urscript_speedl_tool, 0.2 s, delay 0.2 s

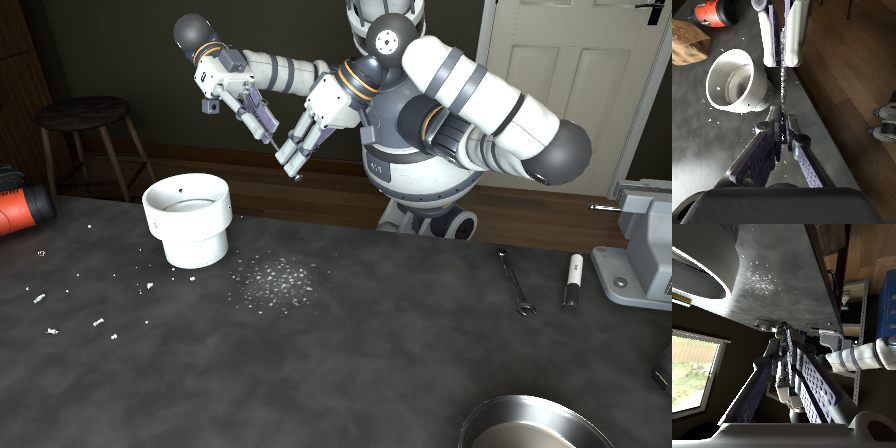R -122 288 738, 56 49 -66, 67 19 71, 10. L -68 319 683, -61 79 8, 56 36 75, 5. Camera 460, 0 54 84, 100 0 0

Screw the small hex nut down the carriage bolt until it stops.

speedl(in_tool([0.001, 0.000, 0.002, -0.02, 0.01, 2.22]), a=5) # right
rq_move(254) # right
speedl(in_tool([0.000, 0.000, 0.000, 0.00, 0.00, 0.00]), a=5) # left
rq_move(255) # left
